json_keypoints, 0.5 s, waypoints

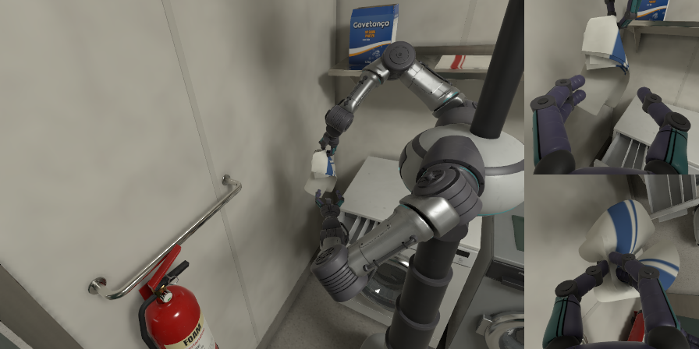R 379 -110 1320, 39 -31 -87, -87 19 -46, 0, tips 0 -6 95, 8 3 97, -8 6 94. L 317 14 1243, 45 -87 18, -89 -45 3, 46, tips 0 29 96, 8 -28 97, -8 -28 97. Camera 38 680 1803, 53 -65 -54, -82 -56 -13
{"right": {"points": [332.3, -72.4, 1424.0, 387.9, -111.5, 1324.6, 370.6, -107.7, 1315.4], "thumb": [0.0, -6.2, 95.0], "index": [7.6, 2.8, 97.3], "middle": [-7.6, 6.4, 94.0]}, "left": {"points": [262.9, 118.7, 1221.1, 287.3, -1.2, 1244.2, 346.2, 28.6, 1242.2], "thumb": [0.0, 29.0, 96.1], "index": [7.6, -28.3, 96.9], "middle": [-7.6, -28.3, 96.9]}}

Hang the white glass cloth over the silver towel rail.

{"right": {"points": [342.1, -62.6, 1423.9, 386.8, -113.7, 1324.4, 370.8, -105.9, 1315.2], "thumb": [0.0, 22.5, 68.3], "index": [7.6, -25.5, 75.2], "middle": [-7.6, -14.3, 81.0]}, "left": {"points": [249.5, 45.4, 1174.8, 284.6, -62.3, 1226.4, 340.3, -27.5, 1218.8], "thumb": [0.0, 28.9, 96.6], "index": [7.6, -28.6, 97.0], "middle": [-7.6, -28.6, 97.0]}}
